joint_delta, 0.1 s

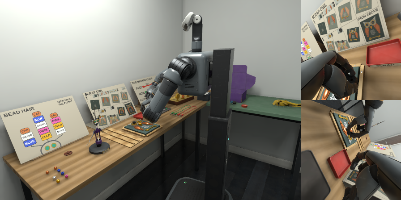R joints 65 85 -88 121 103 -22 -70, 520 -204 919, 44 1 -90, -8 100 -3, 29, tips 17 15 108, 27 77 109, 6 44 74, -13 40 67. L joints 26 22 -71 115 -6 -107 99, 421 -3 884, 1 -2 -100, -91 -42 -1, 18, tips 17 -29 123, 25 -64 125, 6 -64 124, -13 -42 57. Torso joints 711. Base. Camera -272 1169 1378, 47 -84 -28, -88 -48 -4

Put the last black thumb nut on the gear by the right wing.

R501500499501498500503499t500500500i500500500m500499499r500500500 L479491551474495449552485t501491498i500504498m500505499r500500500 B500500500
